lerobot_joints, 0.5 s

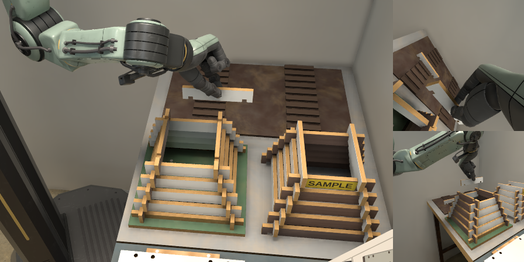R joints 58 -1 115 52 -102 -109, 424 -228 228, 47 -19 -86, 50 86 8, 0, tips 19 45 148, 22 68 150, 8 54 76, -13 51 67. Torso joints 835. Base. Camera 160 -864 818, 22 65 -73, 94 -34 -2
{"j1.pos": 57.7, "j2.pos": -1.5, "j3.pos": 115.4, "j4.pos": 51.8, "j5.pos": -102.2, "j6.pos": -109.4, "grip.pos": 0, "thumb_x.pos": 19.3, "thumb_y.pos": 44.9, "thumb_z.pos": 147.8, "index_x.pos": 22.0, "index_y.pos": 67.9, "index_z.pos": 150.2, "middle_x.pos": 8.0, "middle_y.pos": 53.8, "middle_z.pos": 76.4, "ring_x.pos": -13.3, "ring_y.pos": 51.3, "ring_z.pos": 66.9, "t1.pos": 834.9, "forward.pos": 0.0, "left.pos": 0.0, "turn_left.pos": 0.0}

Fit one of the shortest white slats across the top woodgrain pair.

{"j1.pos": 68.8, "j2.pos": -3.2, "j3.pos": 115.6, "j4.pos": 54.4, "j5.pos": -110.1, "j6.pos": -116.5, "grip.pos": 0, "thumb_x.pos": 21.1, "thumb_y.pos": 52.7, "thumb_z.pos": 145.8, "index_x.pos": 23.5, "index_y.pos": 59.3, "index_z.pos": 147.5, "middle_x.pos": 7.9, "middle_y.pos": 53.8, "middle_z.pos": 76.2, "ring_x.pos": -13.3, "ring_y.pos": 51.3, "ring_z.pos": 66.8, "t1.pos": 834.9, "forward.pos": 0.0, "left.pos": 0.1, "turn_left.pos": 0.0}
